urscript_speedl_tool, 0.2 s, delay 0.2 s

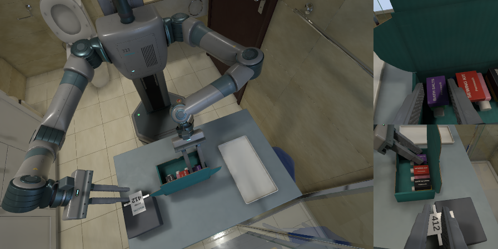R -247 626 69, 67 74 6, 9 0 -100, 20. L 6 743 176, 25 69 -68, -94 0 -35, 44. Base. Camera 797, -5 88 47, 100 6 0

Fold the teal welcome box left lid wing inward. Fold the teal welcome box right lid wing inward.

speedl(in_tool([0.000, 0.000, 0.000, 0.00, 0.00, 0.00]), a=5) # right
rq_move(215) # right
speedl(in_tool([0.036, -0.103, -0.073, -0.78, -0.31, 0.85]), a=5) # left
rq_move(173) # left
set_base([0.000, 0.000, 0.00])
